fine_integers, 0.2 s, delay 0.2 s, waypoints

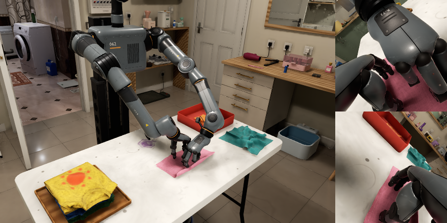R 565 68 18, 7 2 -100, -15 99 1, 61, tips 16 8 124, 27 86 124, 6 86 124, -13 40 67. L 648 72 21, -4 -2 -100, -16 99 -1, 62, tips 17 -8 123, 27 -86 125, 6 -86 125, -13 -40 67. Base. Camera 1367 -593 735, -73 53 -43, 57 82 4
56516,6792,1827,-2325,30572,272,6103,1629,825,12360,2712,8578,12436,560,8580,12445,-1311,4034,6663,64784,7221,2073,2503,-30924,228,6152,1652,-764,12328,2709,-8559,12475,560,-8574,12458,-1311,-4034,6702,0,0,0

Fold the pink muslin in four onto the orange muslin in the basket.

56431,6799,1367,-2326,30570,279,6217,1680,763,12359,2705,8598,12436,560,8518,12451,-1318,4032,6612,64714,7256,1372,2372,-30958,385,6209,1667,-799,12326,2681,-8408,12474,560,-8595,12461,-1319,-4059,6620,-14,0,-4
